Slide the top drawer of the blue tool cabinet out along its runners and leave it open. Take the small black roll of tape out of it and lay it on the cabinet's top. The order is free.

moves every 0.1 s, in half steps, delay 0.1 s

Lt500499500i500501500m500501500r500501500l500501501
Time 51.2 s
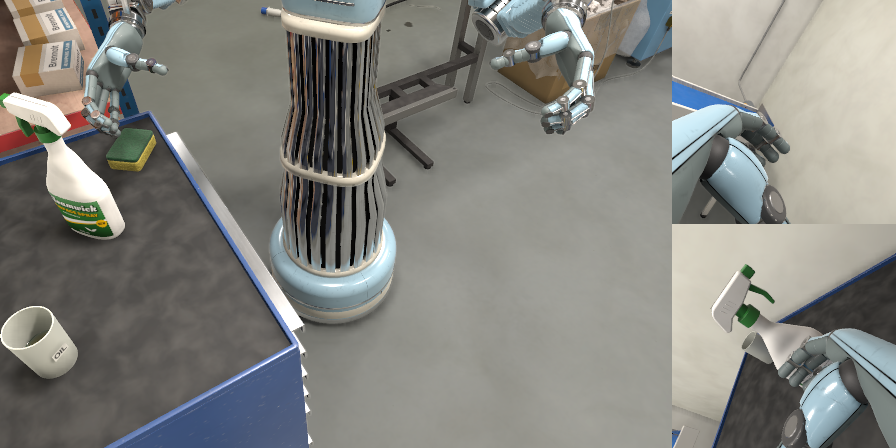C549 R414631435579513440440534428108t516523626i525655627m507655627r489656622l472656603e407635562 L569606407410532469467498594108t516477626i525345627m507345627r489344622l472344603e593636519

L492510502500502504500t500492502i500512500m500512500r500512500l500508503
L478528504501508511500t500490502i500512500l500509503
L461548506502512517500t500490500i500512500m500512500r500512500l500512501
L446564508505516524500t500488499i500512500m500512500r500512500l500511499
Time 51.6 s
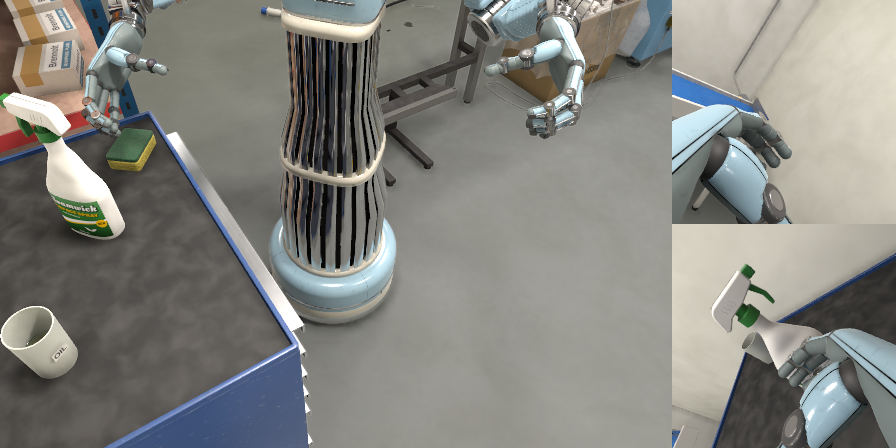C549 R414631435579513440440534428108t516523626i525655627m507655627r489656622l472656603e407635562 L566610408408527473471496595096t516469628i525356627m506356627r489355622l472354607e591637520

L439574507507518528500t500490500i500512500m500512500r500512500l500511499
L436576506508518530500i500512500m500512500r500512500l500511499
L436576504508518530500i500505500m500505500r500505500l500505500
L436574504510516531500t500496498i500505500m500505500r500505500l500504500
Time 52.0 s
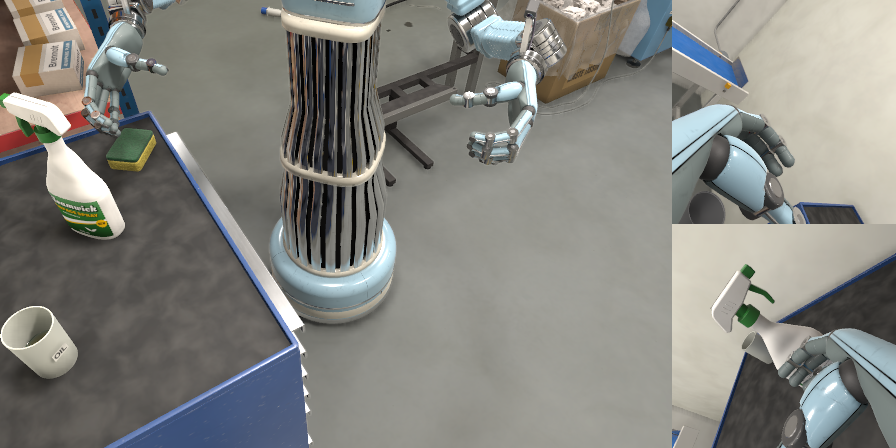C549 R414631435579513440440534428108t516523626i525655627m507655627r489656622l472656603e407635562 L552626410401507486486486598071t516459629i525372627m506371627r489371622l473369606e581643523

L433574504514514529500t500496499
L435572503516514528500t500496500i500501500m500501500
L435570503516514528500t500495501i500505500m500503500e465512492
L434568501518512529500t500495500i500501500m500501500e473508491
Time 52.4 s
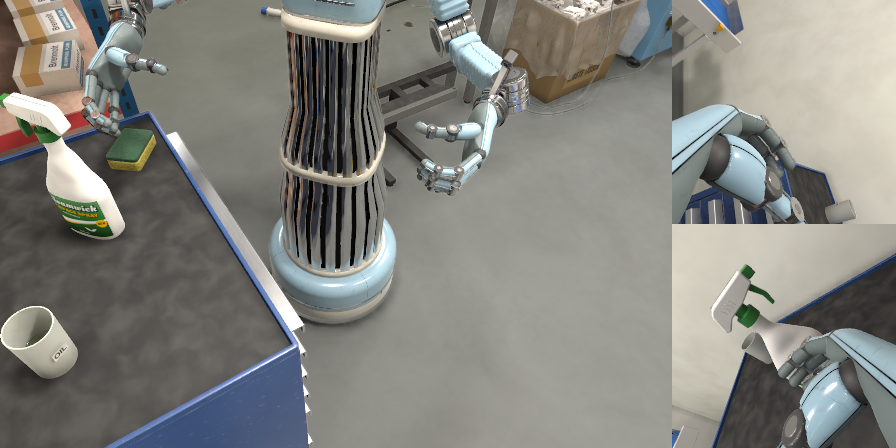C549 R414631435579513440440534428108t516523626i525655627m507655627r489656622l472656603e407635562 L537641411401484498502475597063t516454628i525374627m506374627r489374622l472371606e570648523

L436568500520510528500e486504489
L437564499519510526500t500497500i500498500e493502486
L439562498521510525500t500496500i500502500m500501500e498502481
L439560498525508524500t500498500i500499500m500499500e492502479
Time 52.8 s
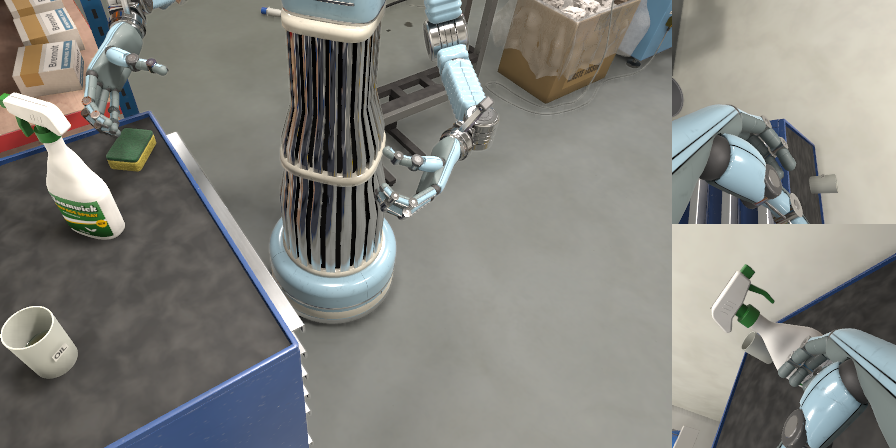C549 R414631435579513440440534428108t516523626i525655627m507655627r489656622l472656603e407635562 L523654411407463502517464592057t516449628i525376627m506375627r489374622l472372606e565649520

L440558496527508523500e489502477
L440554496527506523500m500499500e486502471
L442552495527506523500e488500470
L445550496527506520500e483500470
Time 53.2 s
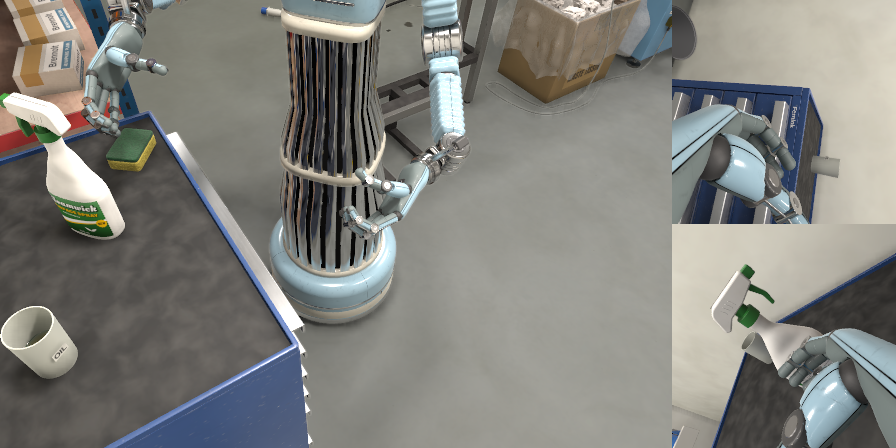C549 R414631435579513440440534428108t516523626i525655627m507655627r489656622l472656603e407635562 L510666410416446498530451582056t516447628i525375627m506375627r489374622l472372606e562650515

L446548495529506519500
L446544495529504519500
L447542492529504519500
L447540492531504518500
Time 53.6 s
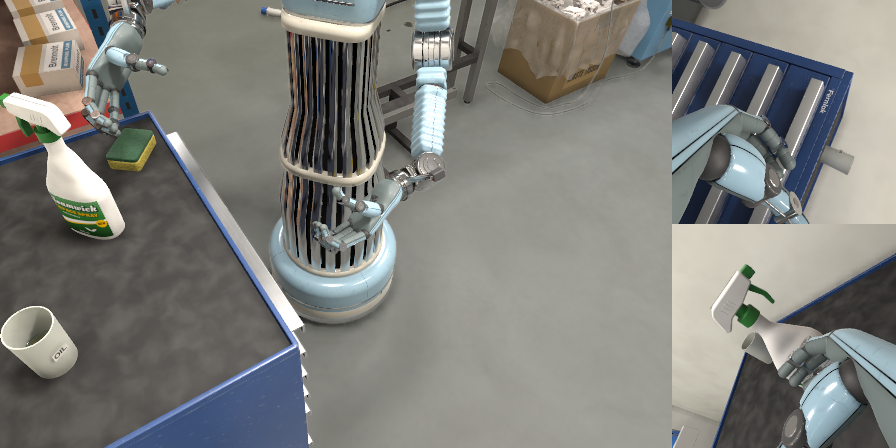C549 R414631435579513440440534428108t516523626i525655627m507655627r489656622l472656603e407635562 L498676408426434488542440568056t516447628i525375627m506375627r489374622l472372606e556650508

L450538493532504516500
L452538492532504516500
L454534491529504515500
L456530492529504515500
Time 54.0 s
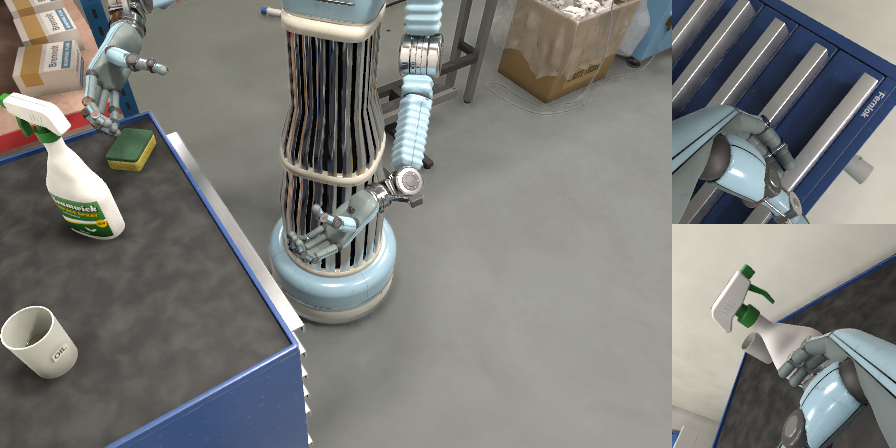C549 R414631435579513440440534428108t516523626i525655627m507655627r489656622l472656603e407635562 L487685406435429474553433552056t516447628i525375627m506375627r489374622l472372606e549649501

L463524493528504511500
L475518494520502508500
L485510496511502504500
hold
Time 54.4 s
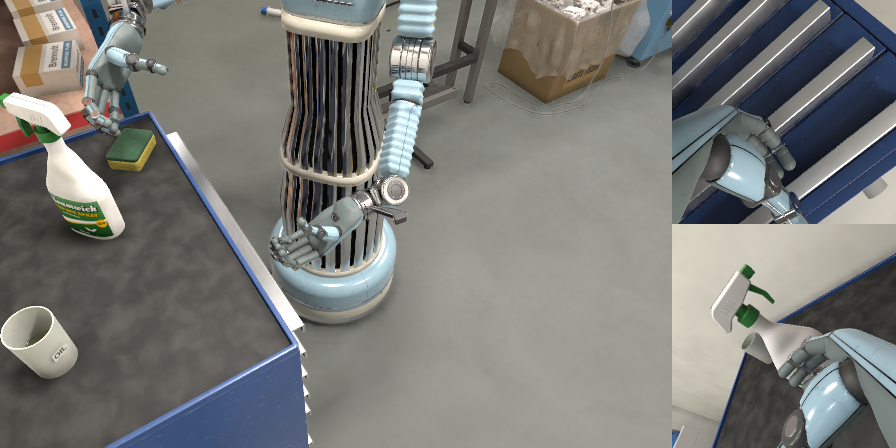C549 R414631435579513440440534428108t516523626i525655627m507655627r489656622l472656603e407635562 L480690404440429463560430538056t516447628i525375627m506375627r489374622l472372606e543647494

L500500500502500499500
hold
hold
L490498494
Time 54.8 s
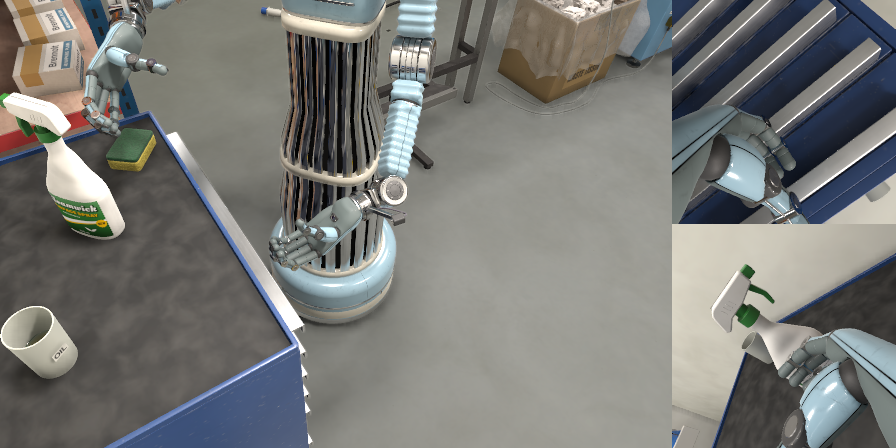C549 R414631435579513440440534428108t516523626i525655627m507655627r489656622l472656603e407635562 L480690404440429462560429537056t516447628i525375627m506375627r489374622l472372606e543647493

L476498483
L459498471
L447498463
L449488467
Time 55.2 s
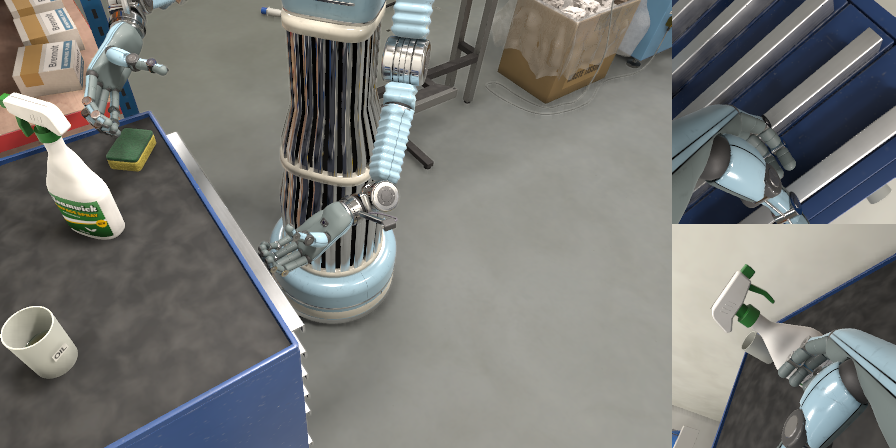C549 R414631435579513440440534428108t516523626i525655627m507655627r489656622l472656603e407635562 L473689399440429463560429537056t516447628i525375627m506375627r489374622l472372606e539645487

L462476476
L481470489
L490464494
L506478504
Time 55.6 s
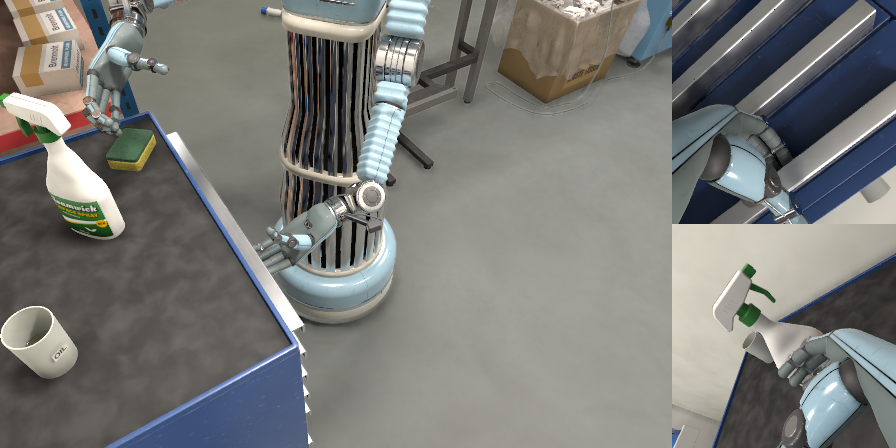C549 R414631435579513440440534428108t516523626i525655627m507655627r489656622l472656603e407635562 L467684395439430462560429537056t516447628i525375627m506375627r489374622l472372606e534642483

L520490513
L533498522
L544500527
R501498502 L561500539i500501500e555520549
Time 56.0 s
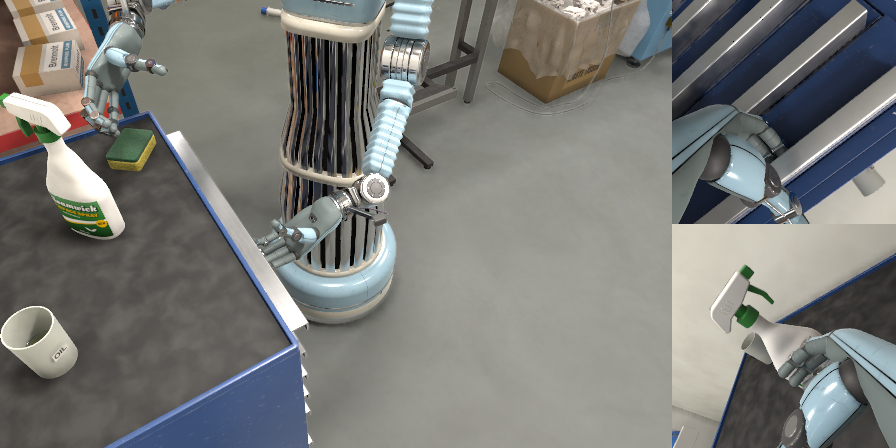C549 R413631435579513440440535428108t516523626i525655627m507655627r489656622l472656603e407635563 L471682398440430462560429537057t516447628i525374627m506374627r489372623l472372606e538646490

R504498503 L580500550r500503500
L591502556i500502500
L595500559r500504500
L595500559r500504499
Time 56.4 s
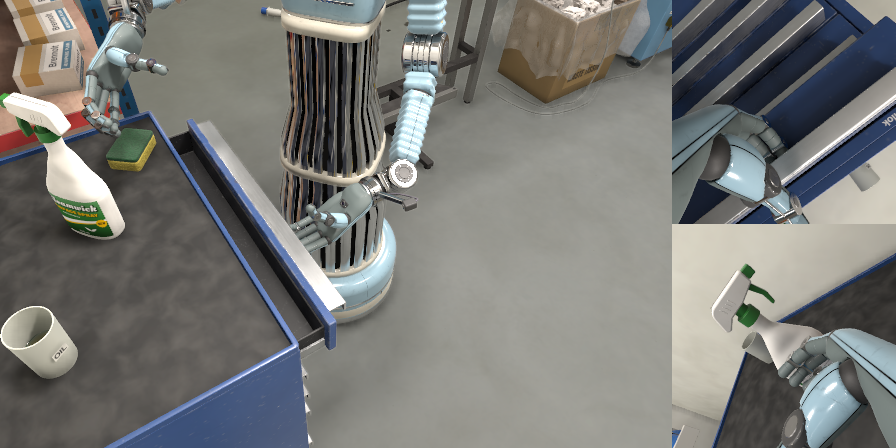C549 R414631435579513441440534428108t516523626i525655627m507655627r489656622l472656603e406635563 L488682408440430462560429537057t516447628i525375627m506374627r489373623l472372606e551650503

L593500559
L592500558
L592500558
L592500558i500499500
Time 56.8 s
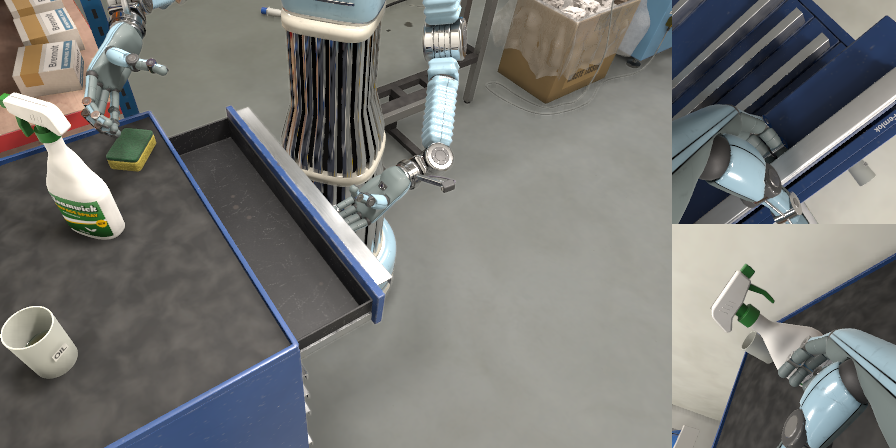C549 R414631435579513441440534428108t516523626i525655627m507655627r489656622l472656603e406635563 L508682421440430462560429537056t516447628i525375627m506374627r489374622l472372606e564649517

L592500558
L587500556
L577498549e540482532
L561498539r499502500
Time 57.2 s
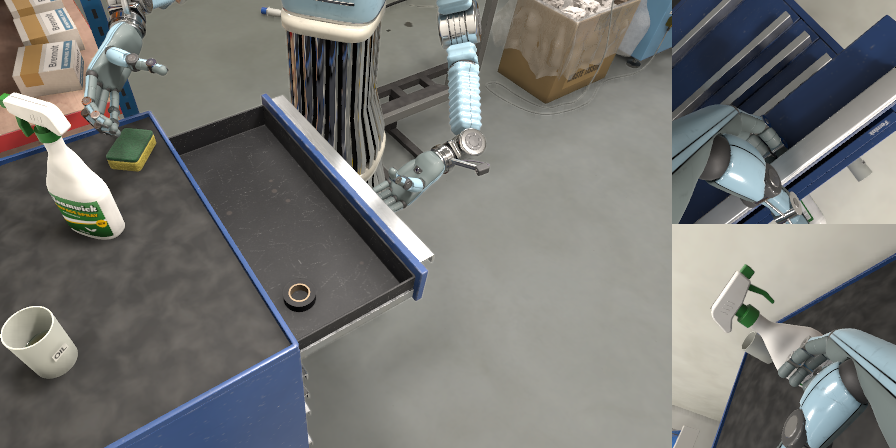C549 R414631435579513440440534428108t516523626i525655627m507655627r489656622l472656603e406635563 L528682433440430462560429537057t516447628i525375627m506374627r489375622l472372606e574646528

L542500527
L522500514r500501501
L509500505r500499501
Lr501498500
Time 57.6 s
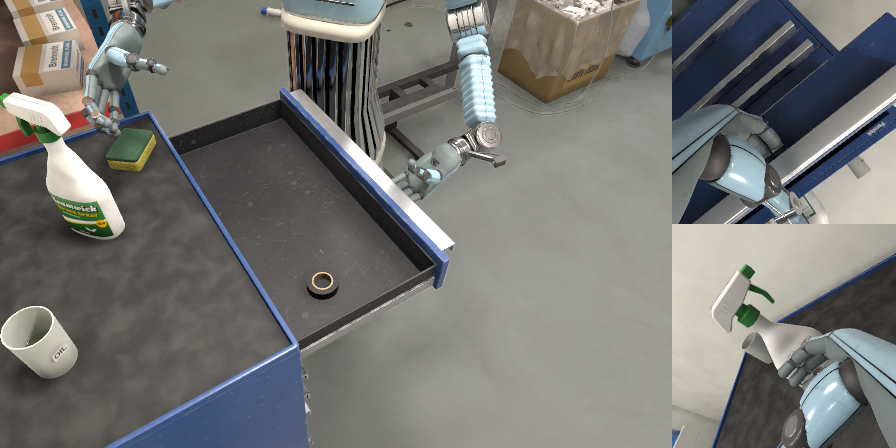C549 R414631435579513440440534428108t516523626i525655627m507655627r489656622l472656603e406635563 L536682438440430462560429537057t516447628i525375627m506374627r488376622l473371606e579643532

hold
Lt500499500i500501500m500501500r500501500
L500510500t500489499i500512500m500512500r500512500
L504526503
L519532511498500496500t500489499i500510500m500510500r500499500
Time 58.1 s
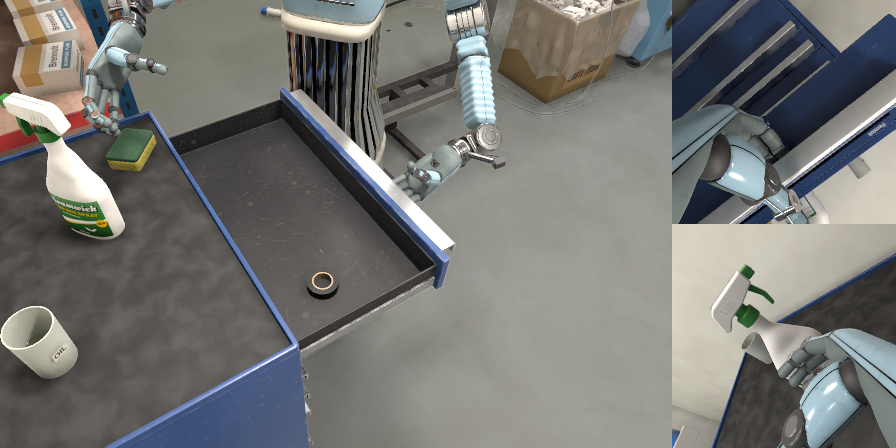C549 R414631435579513440440534428108t516523626i525655627m507655627r489656622l472656603e407635563 L536684438440429463560429537043t516441628i525382627m506382627r489381623l473372606e578644531

L541528525497502490500i500503500m500502500r500501499
L556500528496502482500t500488499i499507499m500503499r500502499l500501500
L559464525493502472500t501483497i499512497m500506498
L545426511489504468500t500502500i500502500m500503500r500505500l500513500
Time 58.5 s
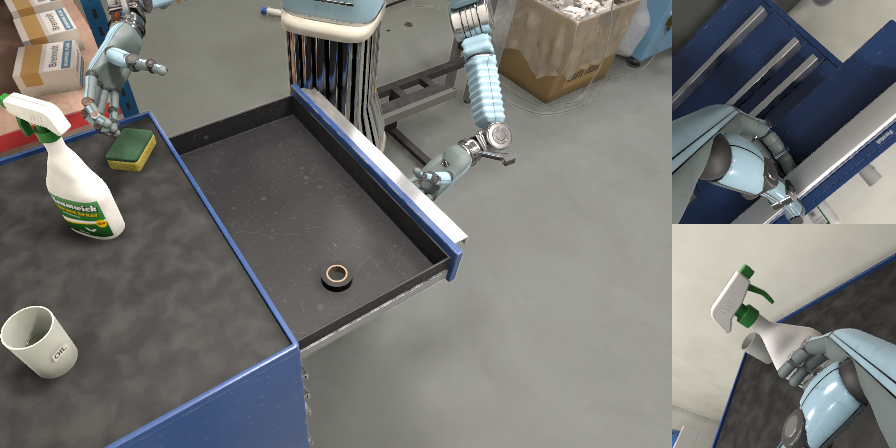C549 R414631435579513440440535428108t516523626i525655627m507655627r489656622l472656603e407635563 L544686442433435465553425539025t516429627i525388627m506387627r489384622l473372606e581642531

L526402499490504465500
L518376482484504468500i500506501r500510499
L503500505501500502500t500506500i500512500m501510500r501514498l500501500
L503498505500500500500t500503500i500514500m501511500r501514499l500499500
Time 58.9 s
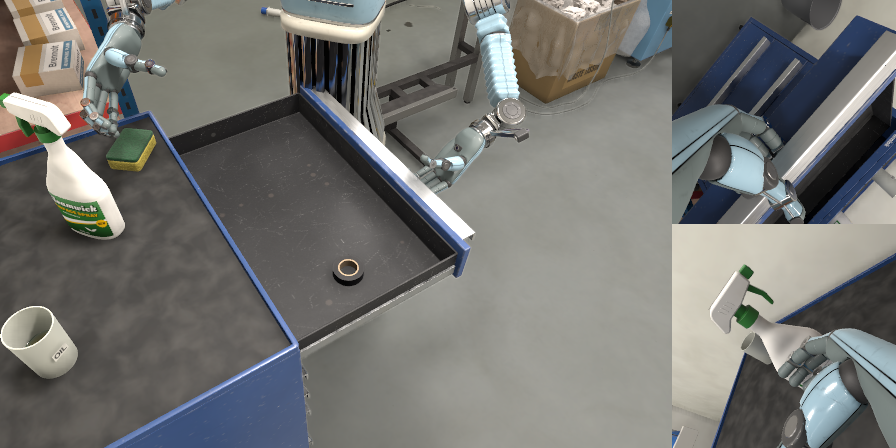C549 R413631435579513440440535428108t516523626i525655627m507655627r489656622l472656603e406635563 L546681444422446468541418539039t516433627i525377628m506379627r488375623l473384606e589636539

Li499513499m500510499r500515498
L508490507i499512499r500515498l500499500
Li499513499m499509499r500516497
L508490507i499513499r500516496
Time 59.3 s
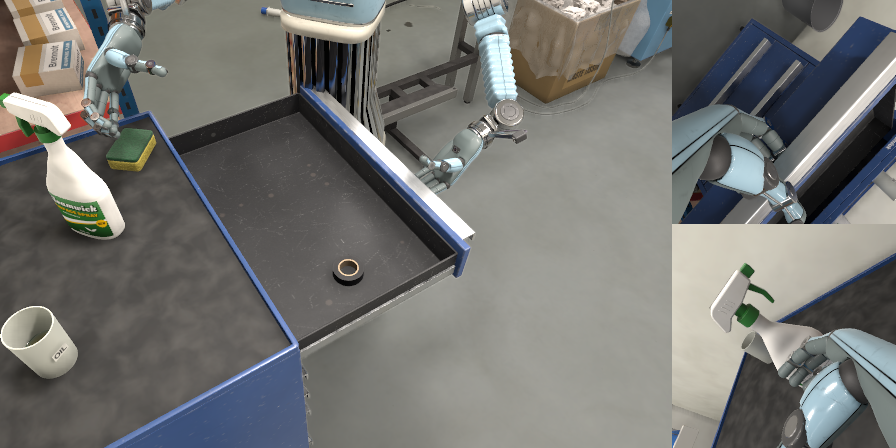C549 R414631435579513441440535428108t516523626i525655627m507655627r489656622l472656603e406635562 L546682444422446467541417539036t516435627i526382628m507384628r489380624l473383606e588636539

L507490505i499514498m500509498r500517496
L505490506i499514498r500517495
L505490506m500508498
L507490505i498513498r500515495
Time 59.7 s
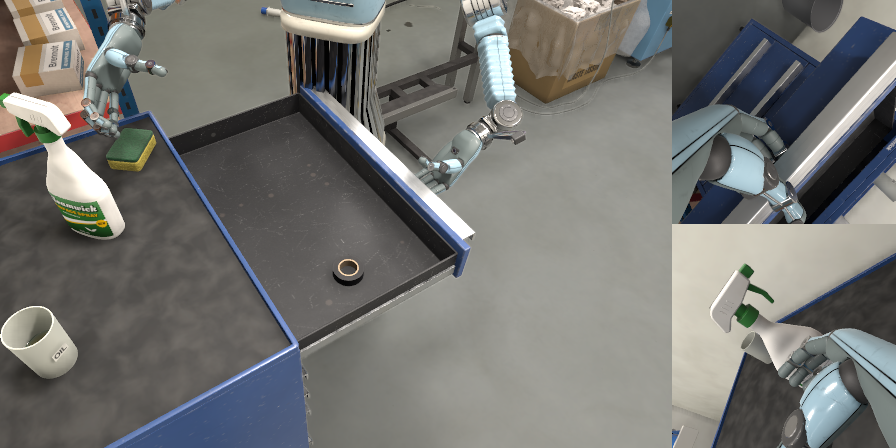C549 R413631435579513440440535428108t516523626i525655627m507655627r489656622l472656603e407635563 L545683443423446467541417539033t516435627i526385627m507387627r489384623l473383606e588637539

L507492505
R501498506 L507492505i498512499r500514496
L507492505i499512499m500504499r500513496
L505492506m500503500
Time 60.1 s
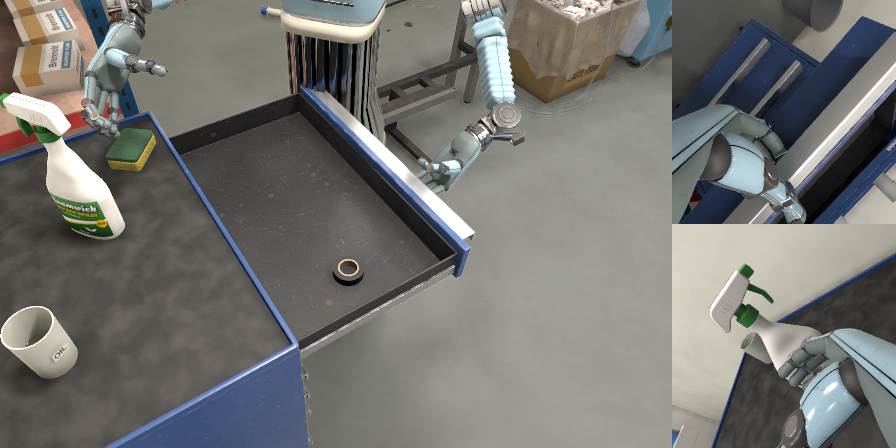C549 R413631435579513441440535428108t516523626i525655627m507655627r489656622l472656603e406635563 L545683443423446467541418539031t516435627i525387627m506389627r489387622l473383606e588637539

L505494506i499510499m500502500
L504502505m500501500r500511496
L502514504m500499500r500510496
R504498503 L498526501i499507500m500497501r500508497
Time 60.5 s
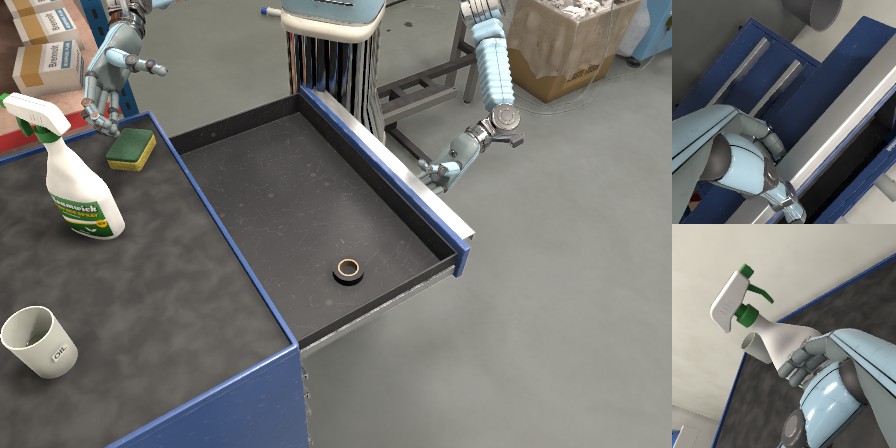C549 R413631435579513441440535428108t516523626i525655627m507655627r489656622l472656603e406635563 L545684442423445467541418539028t516435627i524391627m506391627r489391622l473383606e587638538

L492534497i500503500m500496500r500504497
L488532493i501494501m500497500r500501498
R500498500 L474514484i501491501m500498500r500494502
R496500502 L466508481i501492501r500491503
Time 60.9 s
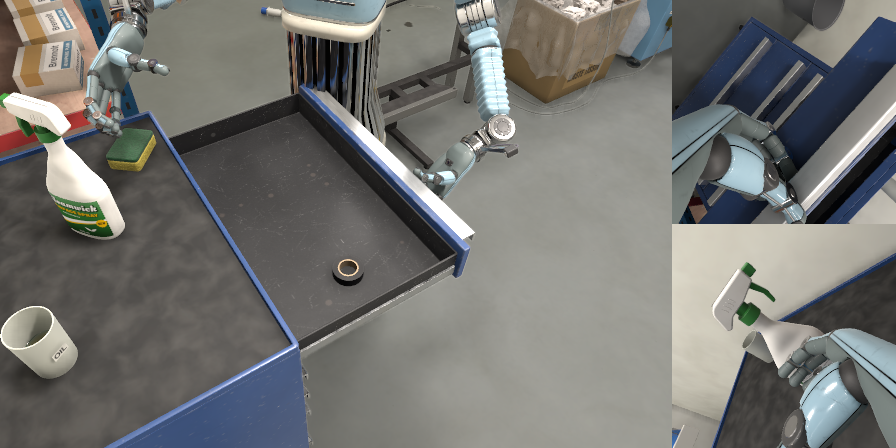C549 R414631435579513441440534428108t516523626i525655627m507655627r489656622l472656603e407635562 L543690441423445468542418539031t516437627i524393627m507387627r489396619l473383606e584640534

R496500500 L463506478r500492503
L466504481r500495501
L472500484t500498500
R501500502 L484500490
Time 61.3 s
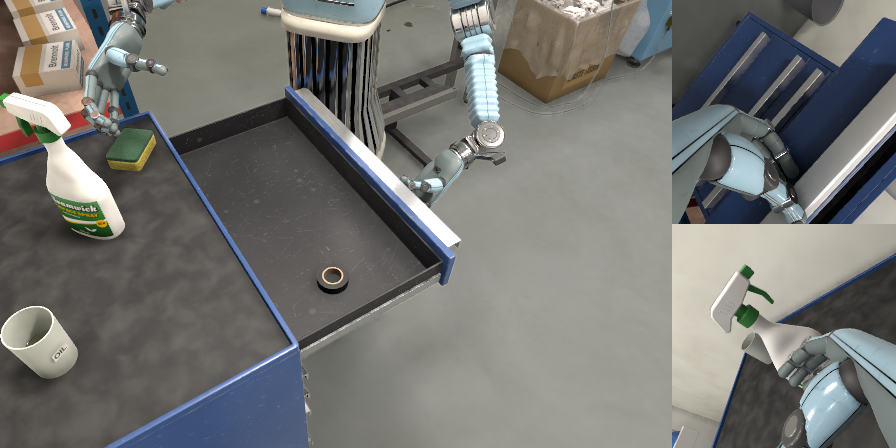C549 R414631435579513440440534428108t516523626i525655627m507655627r489656622l472656603e407635563 L535691437422446468542418539033t516436627i525387628m507386627r489386622l473383606e581642530

L495500498t499498500
hold
R502498499 L503500501
Li500502500m500502500r500502500l500502500
L514500506t501498500m500501500
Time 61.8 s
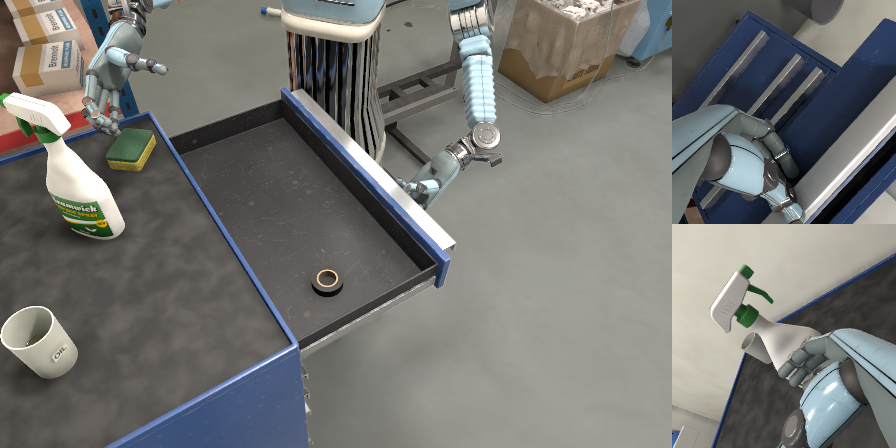C549 R414631436579513440440534428108t516523626i525655627m507655627r489656622l472656603e406635563 L534691436422446468542418539032t516435627i525387628m507386627r489386622l473383606e580643530

L531500518499500498500t501496499i500503499m500501500
L551500531497500493500t501500500i500500499m500501500
L565496538496502487500t500501500
L560484531495502480500i500499500
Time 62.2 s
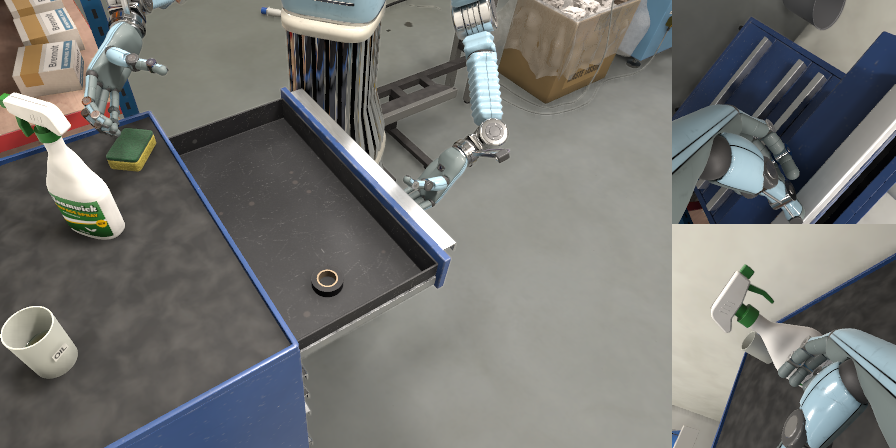C549 R414631435579513440440534428108t516523626i525655627m507655627r489656622l472656603e406635563 L540691440421448469539417540027t516432626i525389627m506388627r489387622l473385606e583641533

R500500500 L544472518491504473500
L527462505489504468500
L513456496490504465500
L505454493490504465500
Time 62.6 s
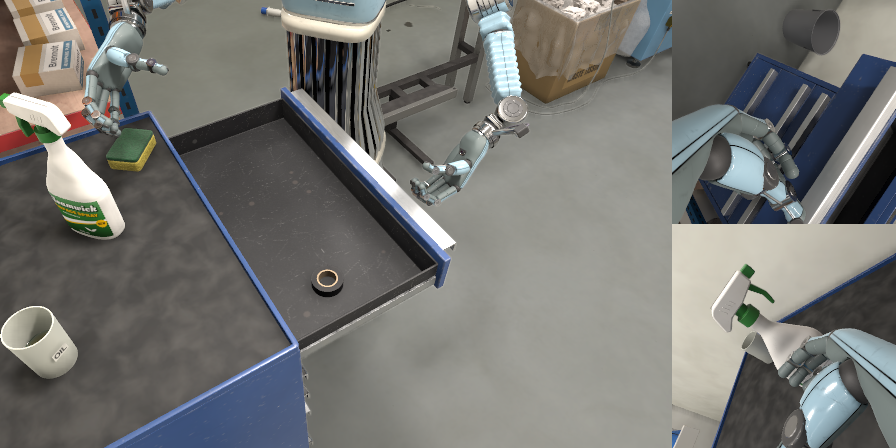C549 R414631435579513441440534428108t516523626i525655627m507655627r489656622l472656603e406635563 L550687445411463473523413544029t516434627i525388627m506388627r489387622l473385606e592634540

L505454493488504466500
L505454493489504468500e551446504
L505452491491504467500e554442496
L503454492490504465500e548444493
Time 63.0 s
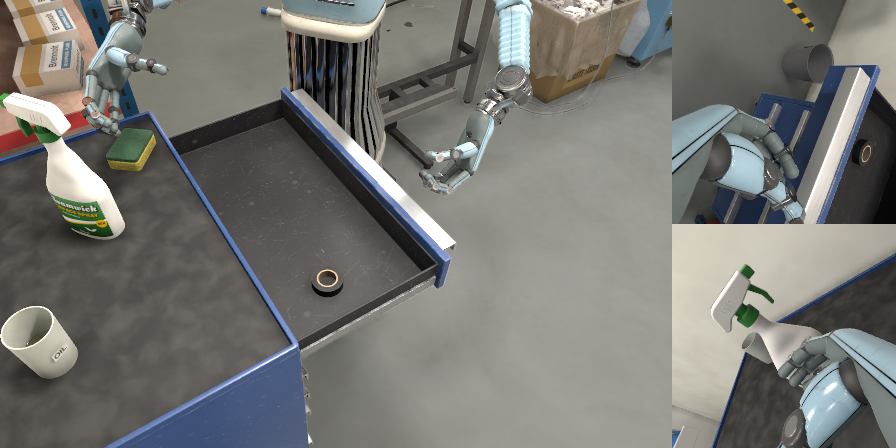C549 R414631435579513440440534428108t516523626i525655627m507655627r489656622l472656603e406635563 L551678443403487478501414551029t516434627i525388627m506388627r489387622l473385606e602623543

L503454492488504466500
L498454487489504468500
L492458479491506467500
L485464469491506467500
